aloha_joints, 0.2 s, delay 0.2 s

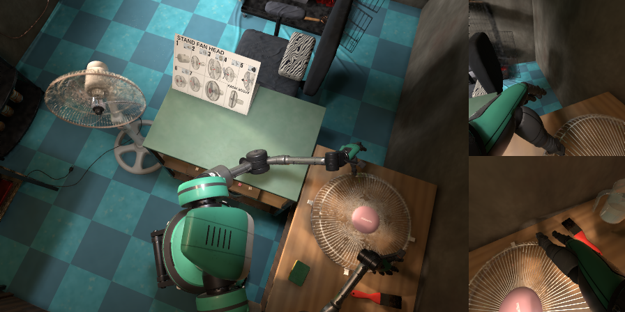R joints 101 31 -72 73 54 -83 128, 747 -161 937, 47 49 -74, 30 -87 -38, 43, tips 69 88 87, 34 140 100, 6 151 104, -23 143 99, -48 120 87. L joints 75 20 -26 81 12 -86 83, 759 209 969, 49 -36 -79, -60 -80 0, 96, tips 15 12 123, 21 -106 124, 4 -106 125, -13 -107 122, -27 -101 104. Torso joints 141. Base. Camera 163 -25 2259, 6 27 -96, 98 -21 0
[1.312, 0.345, -0.455, 1.413, 0.208, -1.502, 1.454, 1.00, 0.015, 0.012, 0.123, 0.021, -0.106, 0.124, 0.004, -0.106, 0.125, -0.013, -0.107, 0.122, -0.027, -0.101, 0.104, 1.765, 0.547, -1.250, 1.279, 0.941, -1.450, 2.240, 0.45, 0.069, 0.088, 0.087, 0.034, 0.140, 0.100, 0.006, 0.151, 0.104, -0.023, 0.143, 0.099, -0.048, 0.120, 0.087, 0.141, 0.000, 0.000, 0.000]

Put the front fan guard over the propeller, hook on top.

[1.356, 0.227, -0.343, 1.227, 0.316, -1.660, 1.700, 1.00, 0.015, 0.013, 0.123, 0.021, -0.106, 0.124, 0.004, -0.106, 0.125, -0.013, -0.107, 0.122, -0.028, -0.104, 0.102, 1.779, 0.428, -1.249, 1.044, 0.986, -1.439, 2.119, 0.44, 0.069, 0.088, 0.087, 0.034, 0.143, 0.097, 0.006, 0.152, 0.104, -0.023, 0.143, 0.100, -0.048, 0.120, 0.087, 0.141, 0.000, 0.000, 0.000]
